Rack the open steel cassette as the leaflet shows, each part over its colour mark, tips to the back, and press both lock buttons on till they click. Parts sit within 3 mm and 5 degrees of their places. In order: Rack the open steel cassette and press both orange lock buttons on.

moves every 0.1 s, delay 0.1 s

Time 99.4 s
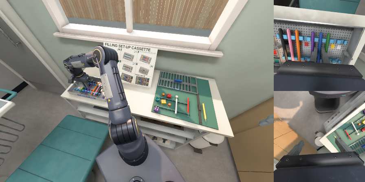C551 R612581269500600500438500579110e577535200 L398652382500600500403500524014e464564351 E552552

hold
L500489499
L501477498e505492496
L509463496
L522456494
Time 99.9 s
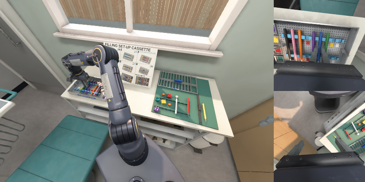C551 R612581269500600500438500579110e577535200 L399645382500600500403500524014e465562350 E552552

L540467488
L556485483499501500508
L564496480e518460447
L564499480e495463433
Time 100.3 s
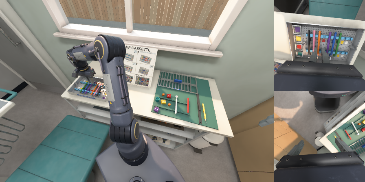C551 R612581269500600500438500579110e576535200 L418634377500600500403500525014e475547337 E552552

L565500480
L565500480500501499500
L565500481e458497447
L563499481500501500500
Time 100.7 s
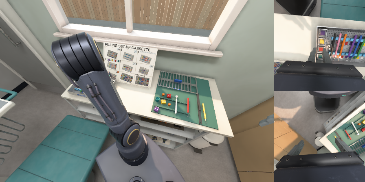C551 R612581269500600500438500579110e576535201 L447634369501600500403501526022e465535307 E552552

L563499481
L565500481
L564500481
L564500481
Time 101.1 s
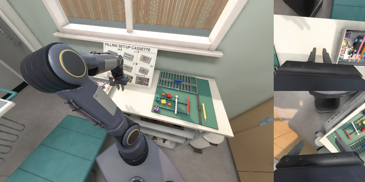C551 R612581269500600500438500579110e576535201 L475634361500600501404500527022e456536296 E552552

L564500480
L564500481499501499500
L565500481
L566500481
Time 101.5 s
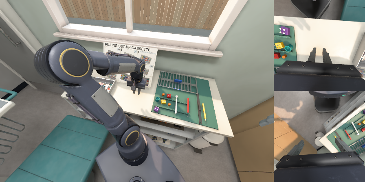C551 R612581269500600500438500579110e576535201 L503634353500600500404500528022e458535300 E552552

L566500480
L566500481500501499500
L565501481
L565502481
